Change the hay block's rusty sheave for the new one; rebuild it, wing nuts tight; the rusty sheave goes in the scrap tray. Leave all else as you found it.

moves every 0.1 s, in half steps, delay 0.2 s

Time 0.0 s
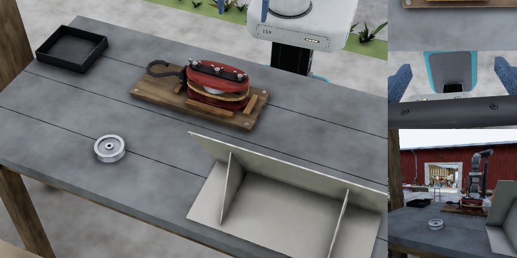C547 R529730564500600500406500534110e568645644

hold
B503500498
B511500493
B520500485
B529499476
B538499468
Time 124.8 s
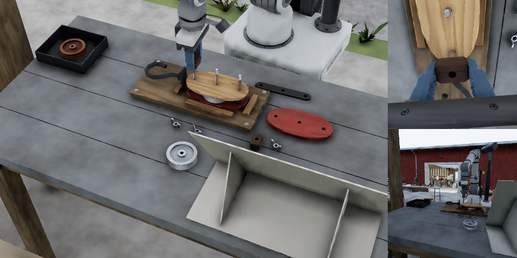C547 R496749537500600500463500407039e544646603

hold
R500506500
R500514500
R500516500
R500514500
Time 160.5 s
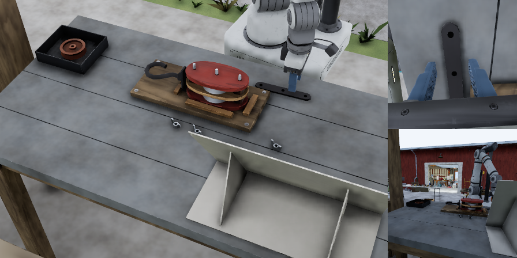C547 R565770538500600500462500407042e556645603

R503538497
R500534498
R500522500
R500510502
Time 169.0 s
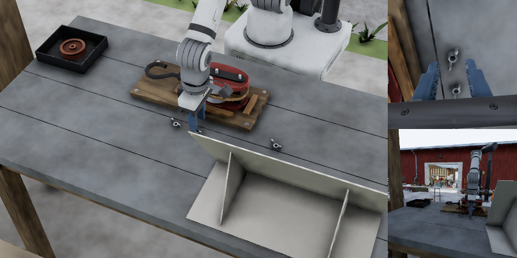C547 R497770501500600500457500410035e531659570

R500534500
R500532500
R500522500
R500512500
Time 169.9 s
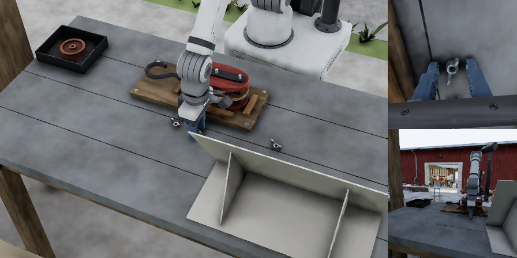C547 R497778501500600500457500410035e529662567

hold
hold
hold
hold
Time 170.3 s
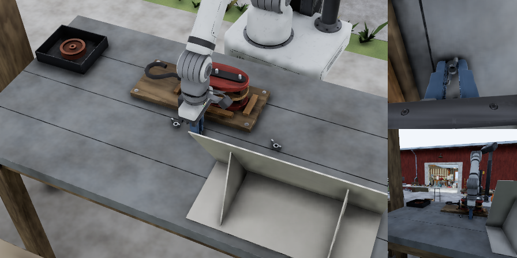C547 R497778501500600500457500410014e529661567

hold
R500486500
R500470500
R500446502500494500500
R502428502500488500500
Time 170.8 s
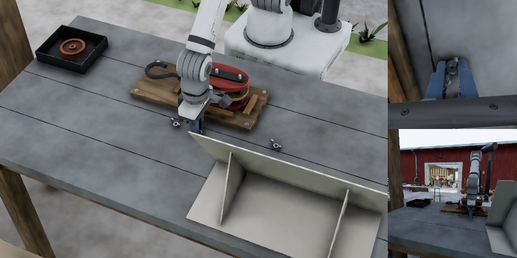C547 R497775501500600500457500410014e529660568

R503418505500486500500
R506416510502484500500
R510420519502482500500
R516424530500480500500
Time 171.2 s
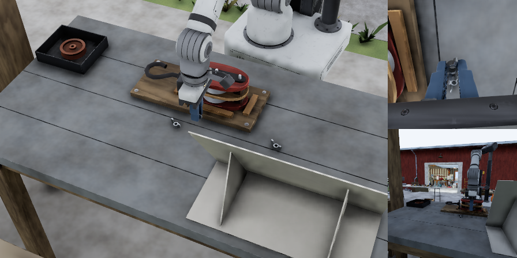C547 R498759502500600500467500406014e533655576

R526432549500478500500
R535444565502476498500
R544464579502476498500
R547484586500478500500
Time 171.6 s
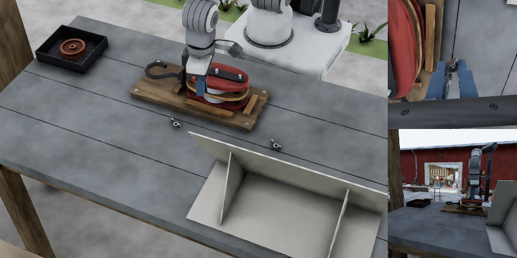C547 R503744511500600500483500402014e540649589

R547500584500480500500
R541512573502482500500
R525522544502486498500
R510524521500492498500
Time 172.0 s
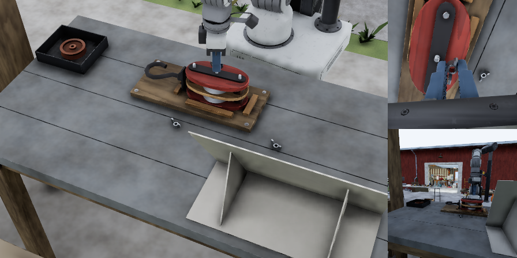C547 R513743529500600500498500400014e549645606

R503516505
R502506502
R500500500
hold
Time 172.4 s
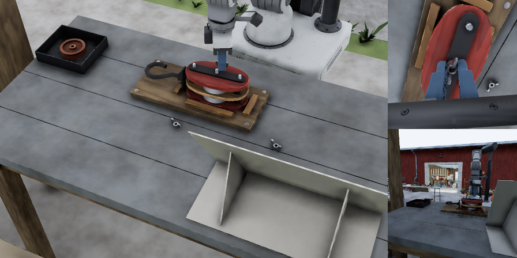C547 R514747532500600500502500400014e549645607

hold
hold
R506500499
R514500501
R516500501
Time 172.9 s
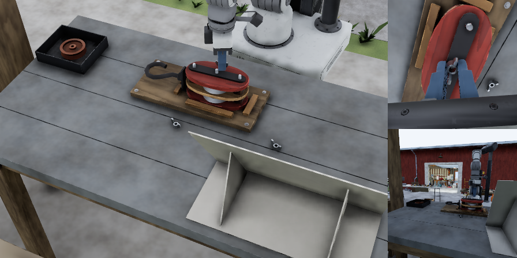C547 R515747531500600500501500400014e549645607

R516498501
hold
hold
R500500500
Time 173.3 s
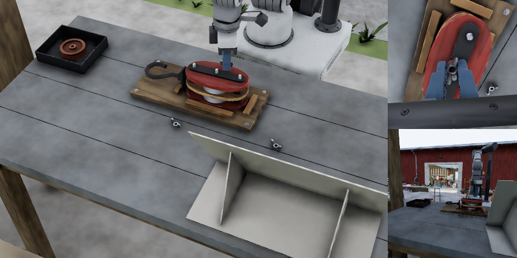C547 R518746532500600500501500400014e550645608

hold
R500500500
R492500500
R484502499
R478502499
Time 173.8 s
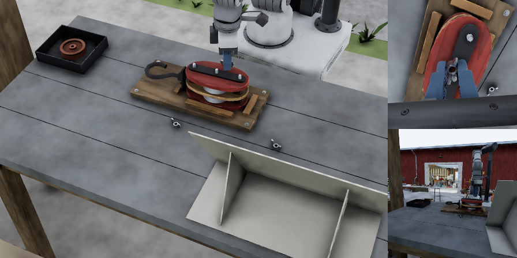C547 R517747532500600500501500400014e550645608

R475502501
R478502499
R482502500
R488506499
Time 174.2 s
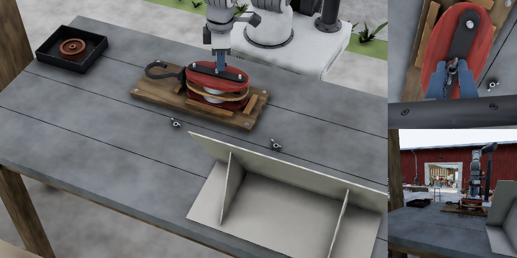C547 R512747532501600500501500400014e548645606

R496510499
R500512500
R500510500
R500506500
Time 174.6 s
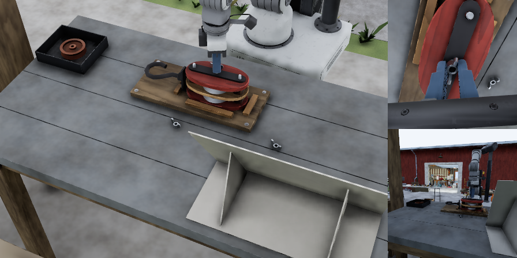C547 R511749531500600500501500400014e547645604

hold
hold
R500502500500544500500
R500502500500582500500
R500502500500562500500
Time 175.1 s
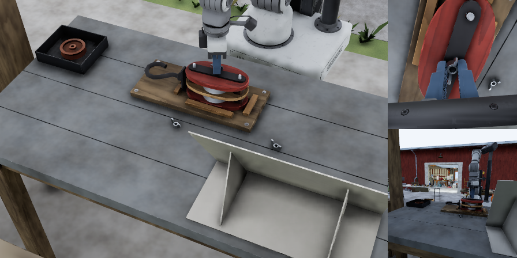C547 R511750531500600500498500400014e547645604

R500500500500524500526
hold
hold
hold
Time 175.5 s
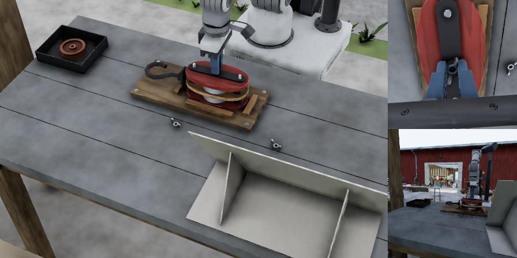C547 R511750531500600500462500407014e547645604

hold
hold
R502498500
R504490499
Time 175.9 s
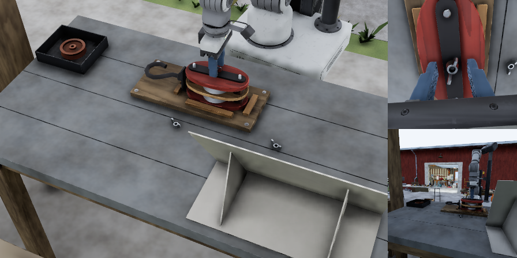C547 R511750531500600500462500407040e547645604

R510482494
R519486480
R524494466
R511498461
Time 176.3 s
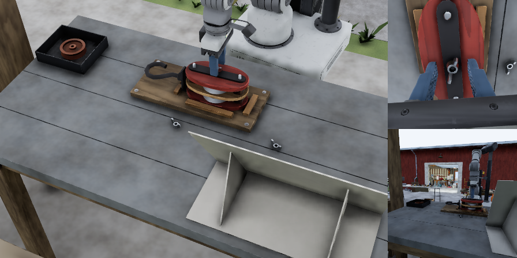C547 R512747530500600500462500407040e548645604

R496498464
R492500480
hold
hold
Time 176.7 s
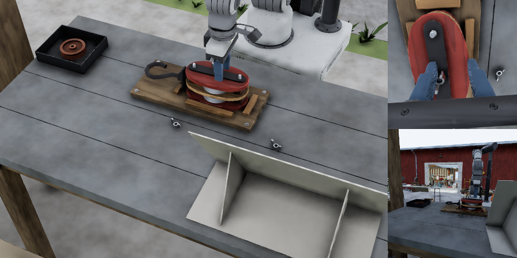C547 R514747523500600500462500407040e546646599

R484500488
R467500481
R460500495
R462500516
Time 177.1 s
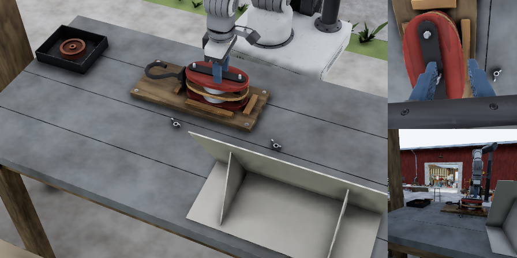C547 R512747521500600500462500407040e545647597

R461500526
R462500524
R482500527
R505500532
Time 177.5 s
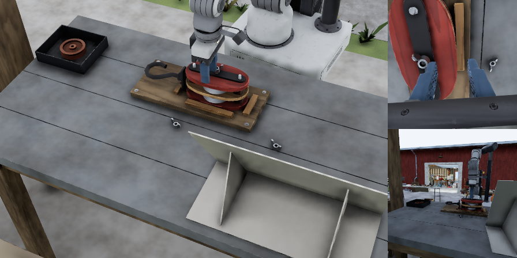C547 R503747524501600500462500407040e543647598

R525500534
R535500528
R538500506
R538498484
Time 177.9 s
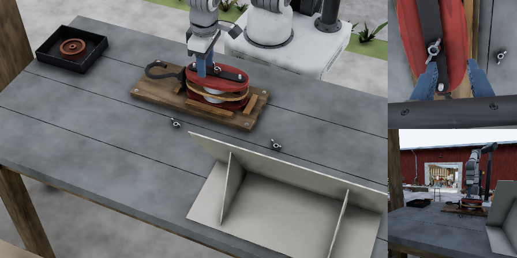C547 R505747530500600499462500407039e546646603

R541500474
R538500476
R518500473
R495500468
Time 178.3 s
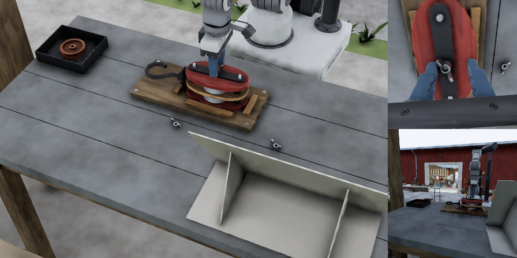C547 R513747527500600500462500407040e547646602

R477500466
R465500474
R462500496
R461500518
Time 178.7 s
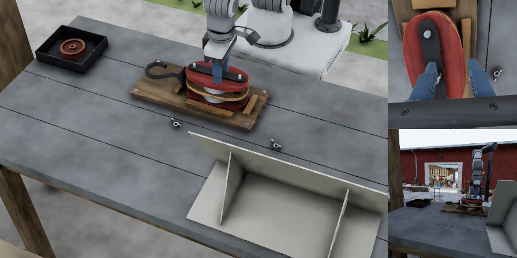C547 R512747521500600500462500407040e545647597

R461500526
R462500524
R482500527
R505500532
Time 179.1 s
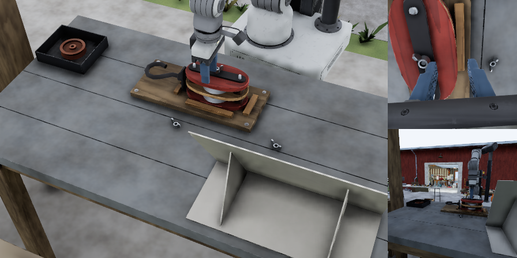C547 R504747524501600500462500407040e543647598

R523500534
R533500526
R538500504
R538500484
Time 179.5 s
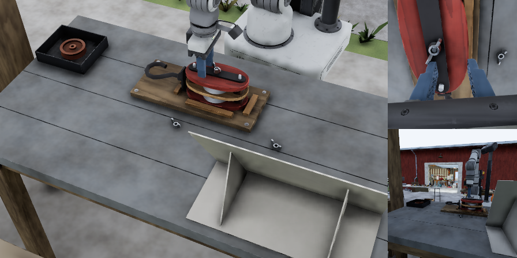C547 R505747530500600499462500407039e546646603

R540500476
R538498476
R519498471
R495500468
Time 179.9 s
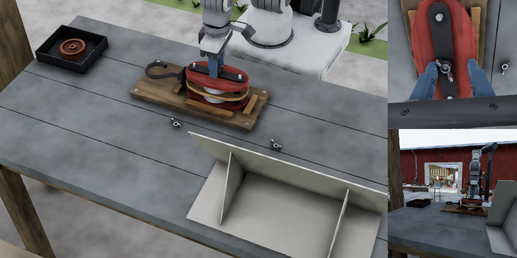C547 R513748527500600500462500407040e547646602

R476502468
R467502474
R462500494
R462500516
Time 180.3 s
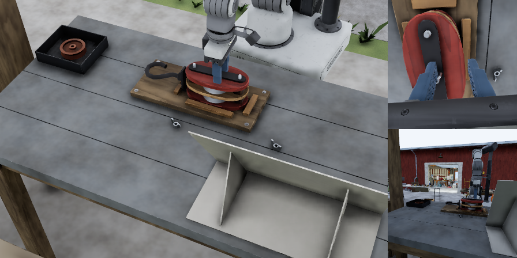C547 R512747521500600500462500407040e544647596

R459500526
R462500524
R482500527
R505500532
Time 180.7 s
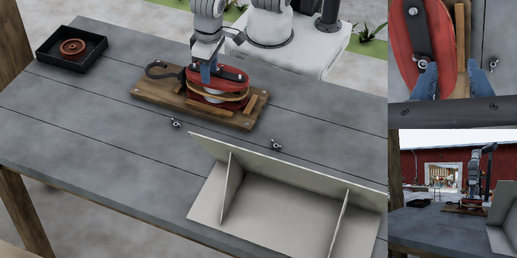C547 R503748524501600500462500407040e543647597

R523500534
R533500528
R538498506
R538498484
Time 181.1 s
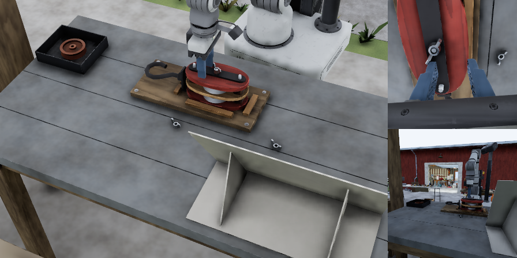C547 R505748530500600499462500407039e546646603

R541500474
R538500476
R518500473
R495500468
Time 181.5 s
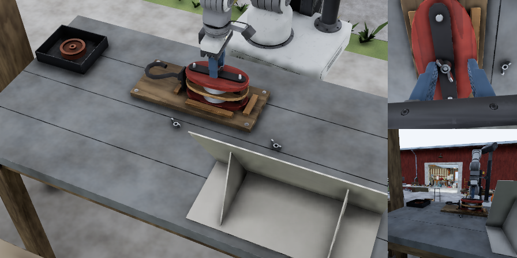C547 R513748527500600500462500407040e547646602

R474500468
R465500474
R462500496
R464500517
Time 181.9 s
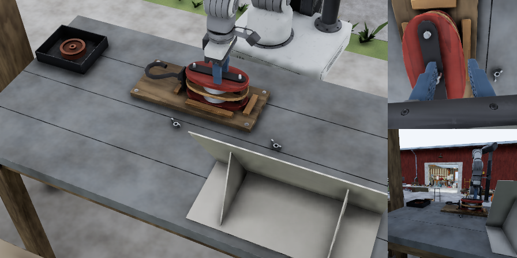C547 R512748521500600500462500407040e544647596

R461500526
R462500524
R481502529
R505500534
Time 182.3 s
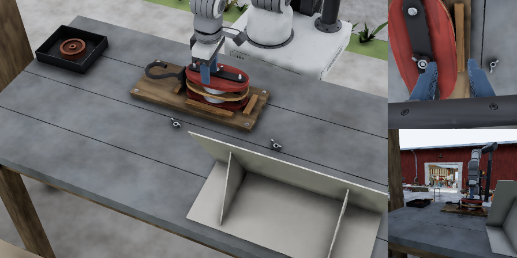C547 R504748524501600500462500407040e543647597

R523500534
R533500526
R538500504
R536500485
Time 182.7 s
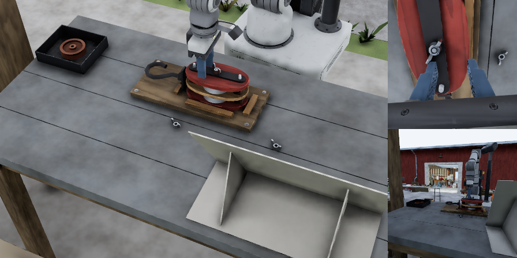C547 R505748530500600499462500407039e546646603

R522500484
hold
R502498498
hold
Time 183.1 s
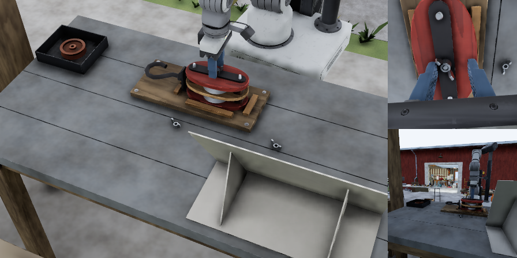C547 R511748529500600500462500407040e547646603

hold
R499504504
R500510510
R499512514
R499512512
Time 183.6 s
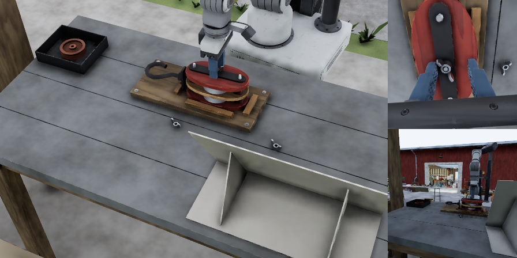C547 R511749529500600500462500407040e547646603

R500508508
hold
hold
R500500500500500500467
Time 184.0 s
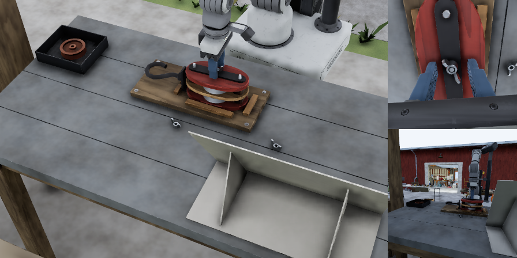C547 R511751531500600500462500407040e547645604

hold
hold
hold
hold
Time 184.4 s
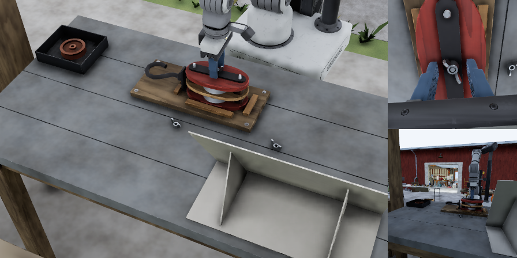C547 R511751531500600500462500407028e547645604

hold
hold
hold
R500498500500508500500
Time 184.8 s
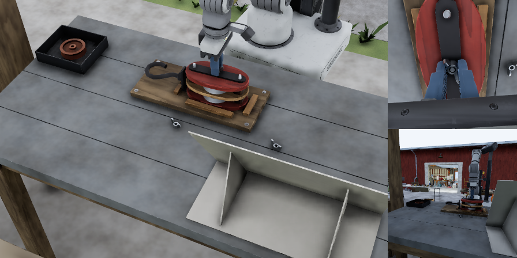C547 R511751531500600500462500407014e547645604

R500498500500544500500
R500498500500584500500
R500498500500602500500
R500498500500606500500
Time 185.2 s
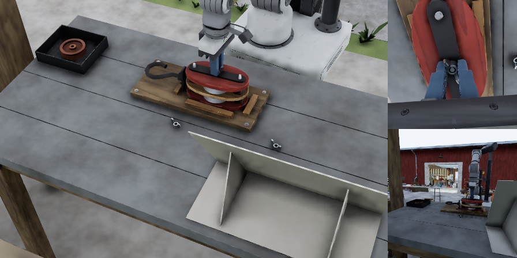C547 R511751531500600500435500424014e547645604

R500498500500606500500
R500498500500606500500
R500498500500608500500
R500498500500608500500
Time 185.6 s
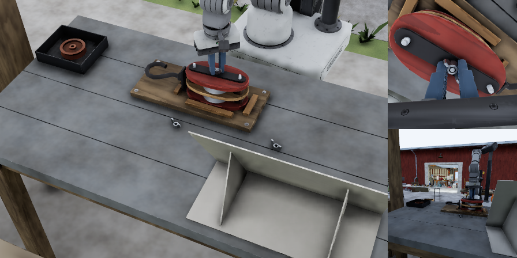C547 R511751531500600500400500492014e547645603

R500498500500608500500
R500498500500604500500
R500498500500590500500
R500498500500572500500
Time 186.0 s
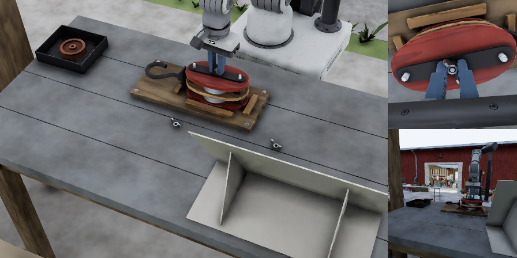C547 R511751531500600500424500565014e547645603

R500498500500554502500
R500498500500538502500
R500498500498522500500
hold
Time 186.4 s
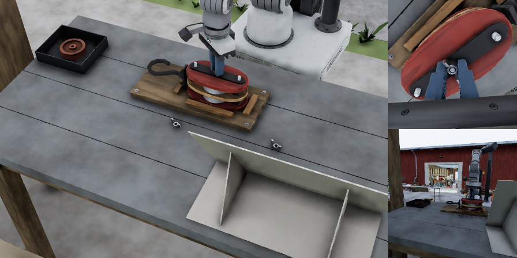C547 R511751531500600500456500590014e547645603

hold
R498498500500504502523
hold
hold
hold
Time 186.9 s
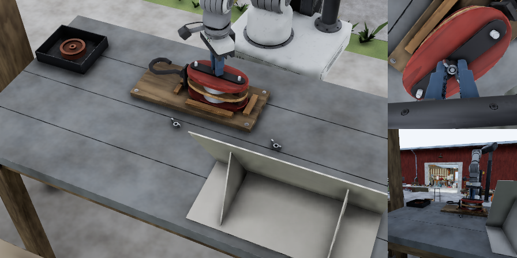C547 R511751531500600500459500591018e547645603

hold
hold
hold
hold
